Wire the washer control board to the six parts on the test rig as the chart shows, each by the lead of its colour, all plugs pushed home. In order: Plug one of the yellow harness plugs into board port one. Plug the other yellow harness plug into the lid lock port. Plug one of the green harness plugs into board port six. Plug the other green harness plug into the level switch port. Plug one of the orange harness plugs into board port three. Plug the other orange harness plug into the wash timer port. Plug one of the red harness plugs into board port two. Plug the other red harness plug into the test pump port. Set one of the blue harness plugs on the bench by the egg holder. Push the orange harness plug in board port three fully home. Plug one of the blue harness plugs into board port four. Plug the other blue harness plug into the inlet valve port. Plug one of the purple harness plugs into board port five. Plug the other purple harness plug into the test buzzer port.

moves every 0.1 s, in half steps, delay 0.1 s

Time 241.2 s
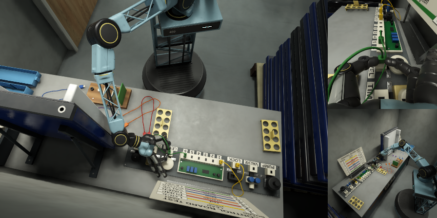C570 R502769290585550482479500402013t500480658i530620662m500516660r470626655e434666394

R500510500
R500514500
R500514500
hold
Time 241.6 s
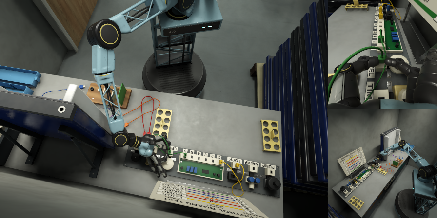C570 R502770290585550482479500402013t500480658i530620662m500516660r470626655e434666394

R500500500
hold
hold
hold
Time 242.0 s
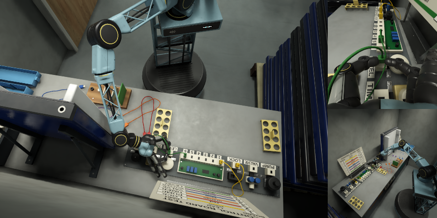C570 R502770290584550482479500402013t500480658i530620662m500516660r470626655e434666394

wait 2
R500502500
R502506500
R502512500
R502516500
R502520500
R504524500i500503498r500499502
